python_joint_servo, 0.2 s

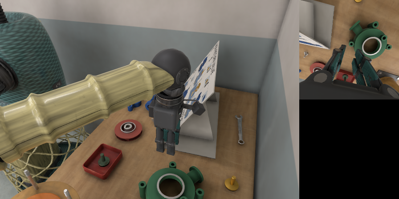R joints 113 51 75 101 105 91 -124, 744 -273 141, -1 1 -100, -15 -99 -1, 30. Torso joints 465. Camera 798 -665 569, -20 79 -58, 97 22 -4
arm.servo_j([1.967, 0.899, 1.312, 1.763, 1.834, 1.582, -2.156])
arm.gripper.move(0.030)
torso.move(0.465)

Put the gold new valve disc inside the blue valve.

arm.servo_j([1.942, 0.827, 1.304, 1.624, 1.818, 1.562, -2.233])
arm.gripper.move(0.031)
